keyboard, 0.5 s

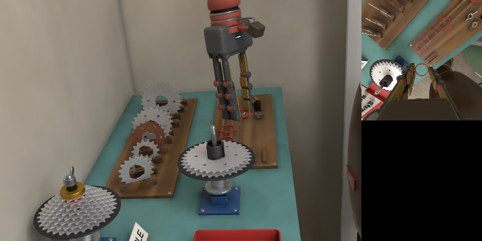R 74 436 952, 6 99 -13, 74 4 67, 40. Base. Camera 577, -5 43 90, 99 12 0

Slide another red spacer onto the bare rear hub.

> a34 r39 s64 k2 q20 l2 x6
